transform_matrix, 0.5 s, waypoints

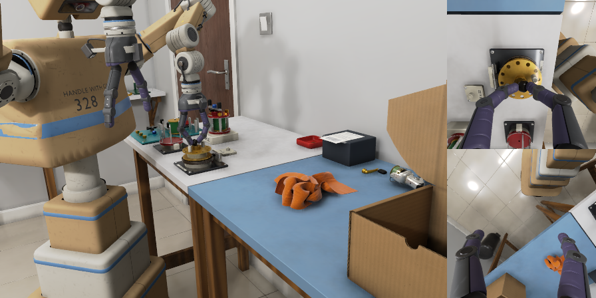R 335 -236 1083, 0 0 -100, 0 100 0, 126, tips 0 -74 146, 0 74 147. L 302 173 909, 0 0 -100, -67 -74 0, 11, tips 0 16 146, 0 -12 145. Base. Camera 769 -939 1236, -31 91 -29, 95 31 -5
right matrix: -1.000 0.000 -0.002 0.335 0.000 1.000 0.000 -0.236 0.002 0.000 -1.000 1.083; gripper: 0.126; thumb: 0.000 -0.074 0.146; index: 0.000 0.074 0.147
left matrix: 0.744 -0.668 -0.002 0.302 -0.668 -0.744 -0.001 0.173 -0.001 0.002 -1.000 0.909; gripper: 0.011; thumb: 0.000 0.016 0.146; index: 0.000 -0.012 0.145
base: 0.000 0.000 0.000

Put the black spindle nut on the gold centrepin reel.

right matrix: -1.000 0.000 -0.001 0.335 0.000 1.000 -0.001 -0.235 0.001 -0.001 -1.000 1.083
left matrix: -0.019 -1.000 -0.002 0.302 -1.000 0.019 0.001 0.176 -0.001 0.002 -1.000 0.906; gripper: 0.000; thumb: 0.000 0.010 0.144; index: 0.000 -0.008 0.144
